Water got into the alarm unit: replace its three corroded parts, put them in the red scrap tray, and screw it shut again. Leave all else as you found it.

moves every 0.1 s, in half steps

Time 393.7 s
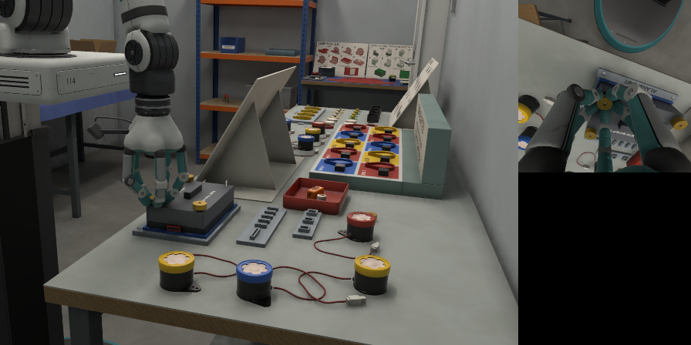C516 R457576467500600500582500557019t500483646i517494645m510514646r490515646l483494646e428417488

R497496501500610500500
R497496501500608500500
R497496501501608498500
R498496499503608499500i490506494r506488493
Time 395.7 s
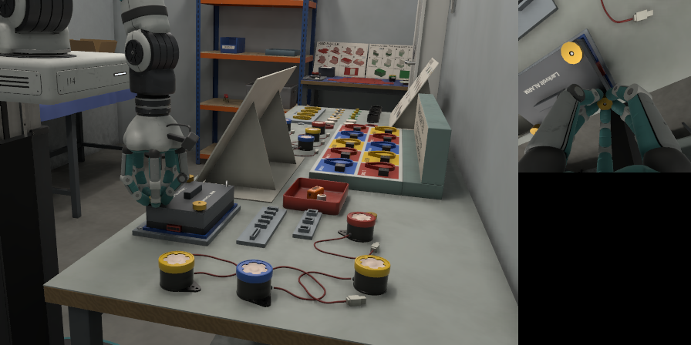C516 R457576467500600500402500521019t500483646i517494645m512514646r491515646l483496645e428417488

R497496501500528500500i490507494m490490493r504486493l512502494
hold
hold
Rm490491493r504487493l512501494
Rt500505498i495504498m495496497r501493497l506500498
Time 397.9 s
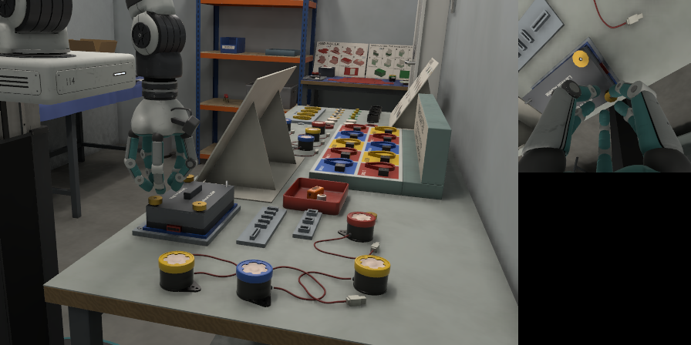C516 R462568468501600500402501521034t500475647i524492646m515520647r485520647l476492646e424414493

R607478525500424500500
R614490528500410500500
R614496528500402500500
R610498527501398498500
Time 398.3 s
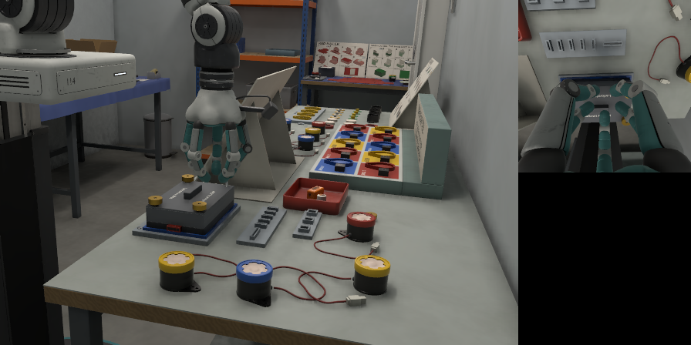C516 R486565474500600500409500459036t500474646i525492647m515521647r485521647l475492647e433418497

R607500525501396498500
R604502525501394498500
R602502524501394498500
R601504523501396498500
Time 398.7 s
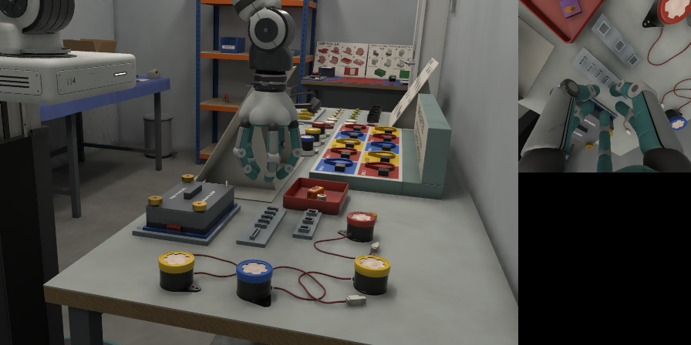C516 R509565480500600500464500407036t500474646i525492647m515521647r485521647l475492647e445425499

R601504523501396498500
R602506524499394497500
R607506525499394497500
R610510527501398498500
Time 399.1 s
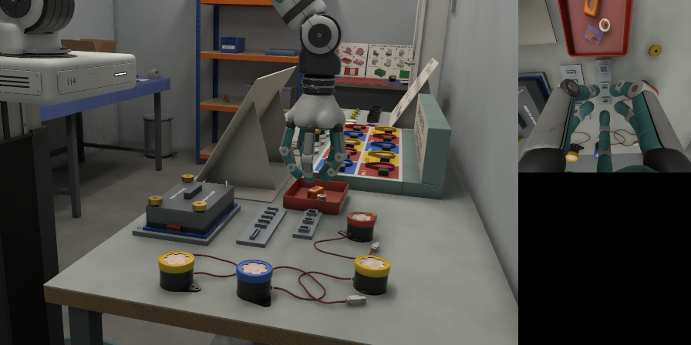C516 R531567485500600500539500408036t500474646i525492647m515521647r485521647l475492647e457436501

R613514527501404498500
R607518525499416497500
R595522521499432497500
R569524516499452497500
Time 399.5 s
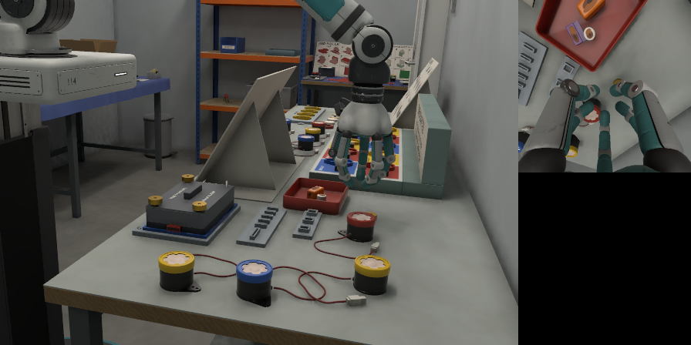C516 R554571491500600500585500448036t500474646i525492647m515521647r485521647l475492647e469454503

R540526508501470498500
R517518504501486498500
hold
hold
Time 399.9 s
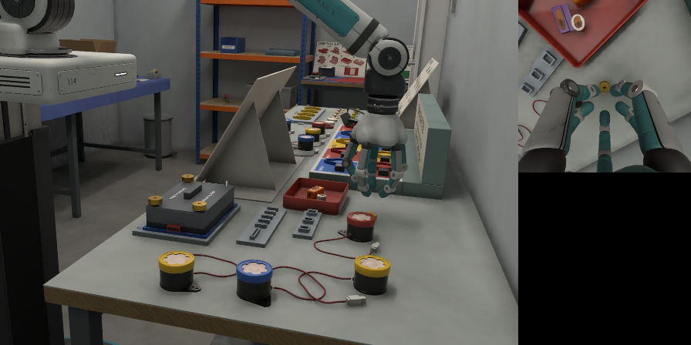C516 R560575492500600501592500461036t500474646i525492647m515521647r485521647l475492647e472461504

R498496499498500499500
hold
R498502499
R497518498
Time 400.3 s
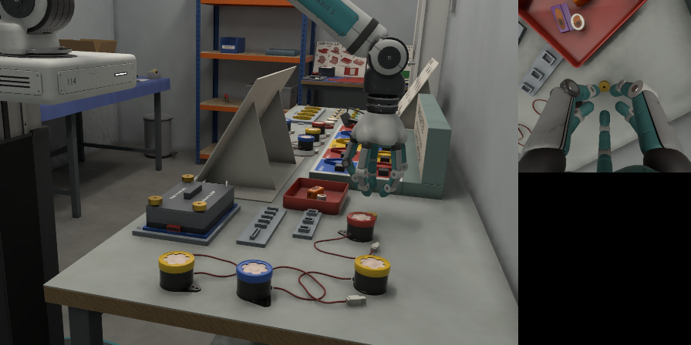C516 R560575492500600500592500461036t500474646i525492647m515521647r485521647l475492647e472462504

R497536498
R497552498
R498554499
R498544499
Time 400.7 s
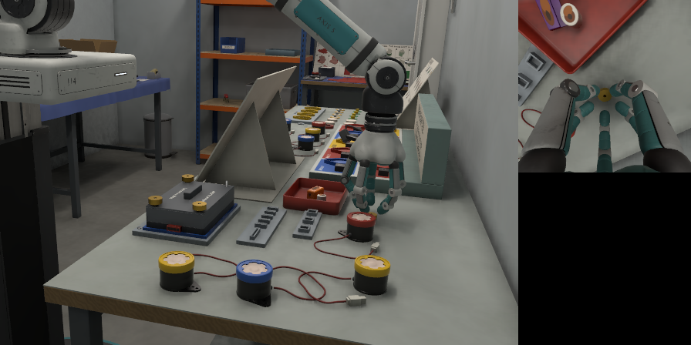C516 R560586492500600500592500461036t500474646i525492647m515521647r485521647l475492647e474468504

R498526499
R497512498
hold
hold
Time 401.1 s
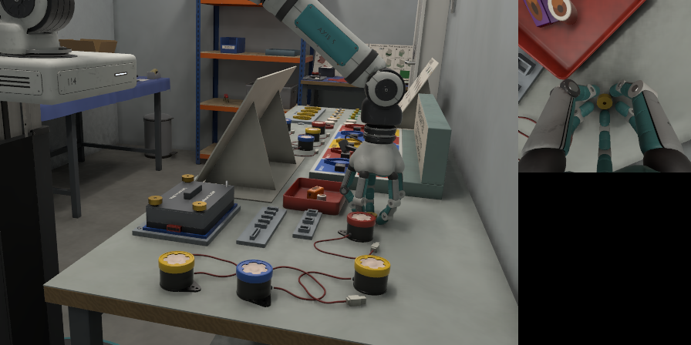C516 R560589492500600500592500461036t500474646i525492647m515521647r485521647l475492647e475471503

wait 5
Rt500502500i498500500m498498500r501498500l502501500
Rt500504500i495501500m497496500r503496500l505502500
Rt500504500m497496500
Rt500504500i495502500m497495500r503496500l505501500
Rt500504500i495502500m497495500r503496500l505501500
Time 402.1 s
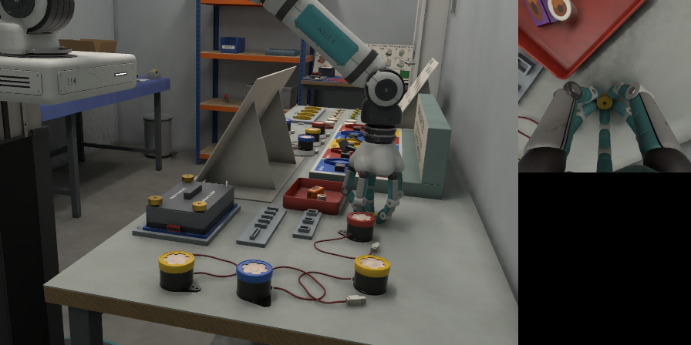C516 R560589492500600500592500461027t500478646i520493647m512517647r488517647l480494647e475471503

Rt500504500r503496500l504501500
Rt500502499i497501498m498497498r502497498l503501498
Rt500504497i493502496m495493495r504494496l507502496
Rt500507496i490503494m493491493r506492494l510503494
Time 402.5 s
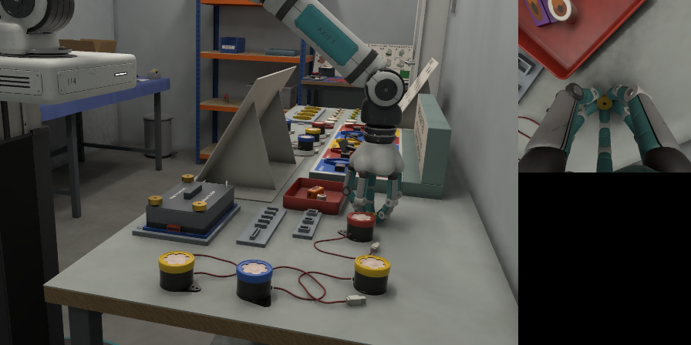C516 R560589492500600500592500461021t500480646i518494646m511515647r490514646l482494646e475471503

Rm494492495l509503495
Rt500506497r505494496
hold
hold
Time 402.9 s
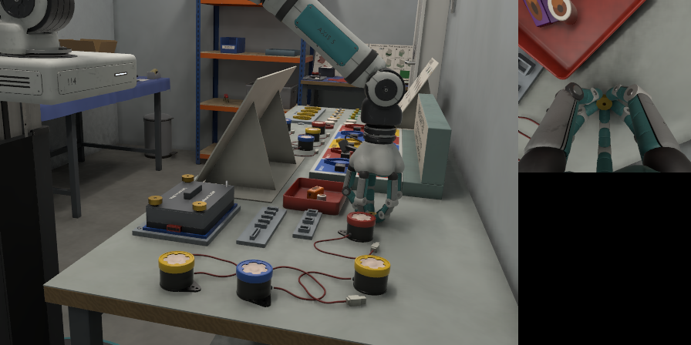C516 R560589492500600500592500461020t500481646i517494646m510514646r490514645l483494646e475471503

R498476499
R494456498500496500500
R471436492500472500500
R445430489499444502500
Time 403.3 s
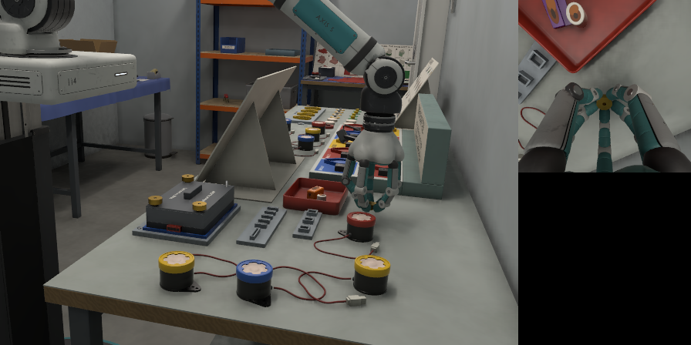C516 R558582491500600500595500468020t500481646i517494646m510514646r490514645l483494646e473463503

R424438484500420500500
R410454482500406500500t500508496i488504494m493490494r506492495l512503494
R409466481499402502500t500509495i487505493m492488493r507491494l513503493
R414472484499402502500
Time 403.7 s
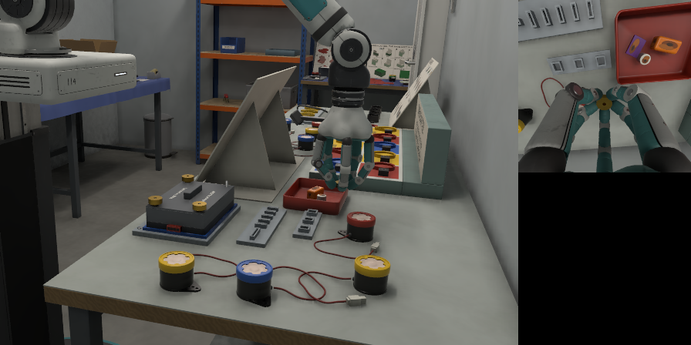C516 R541572488501600499595499531020t500481646i517494646m510514646r490514645l483494646e463444502

R416476491501400503500
R417476494501398503500
R416476498499396502500
R416476505499394502500
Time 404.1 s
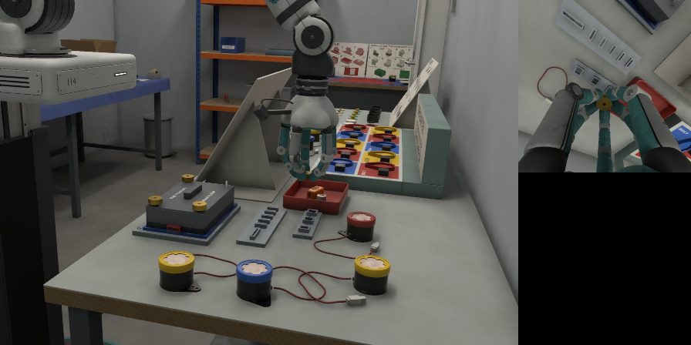C516 R523567487501600500548500588019t500481645i517494646m510514646r490514645l483494646e453432502

R416476513499396502500
R414476516499396502500
R410476521499396502500
R407478529501396503500
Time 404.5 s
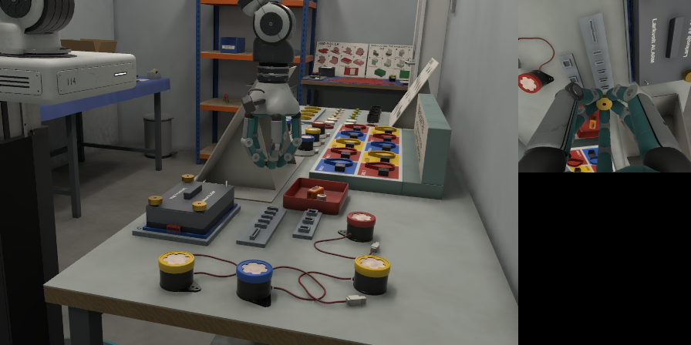C516 R505562490501600499474501597019t500481645i517494646m510514646r490514645l483494646e441421504

R409488530502408501500
R415500529502422501500
R438512520500444500500
R466522511500466500500
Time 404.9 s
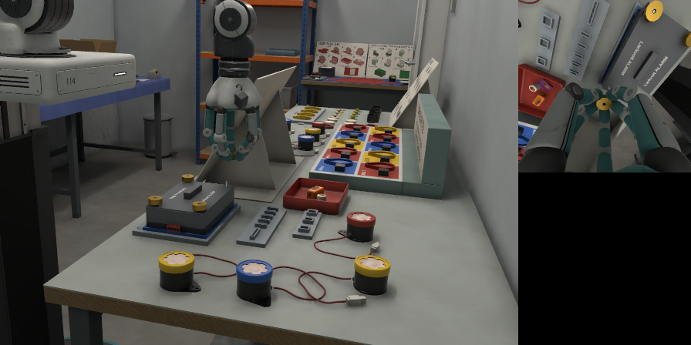C516 R489562496501600500425501567019t500481645i517495646m510514646r490514645l483494646e432415507

R484520501501484503500t500508496i489504494m493490493r506492495l512502494
Rt500506498i492503496m495492495r504495497l509501496
R498498499500500500500
Rt500506497
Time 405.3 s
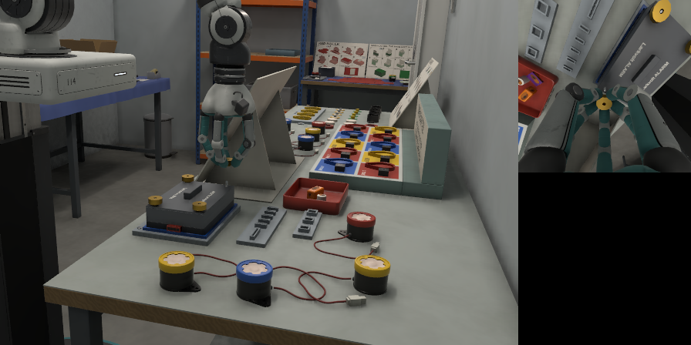C516 R487565497500600500421500561020t500481646i517494646m510514646r490514646l483494646e433416507

R498498499l509502495
R496512499
R494528501
R494534501
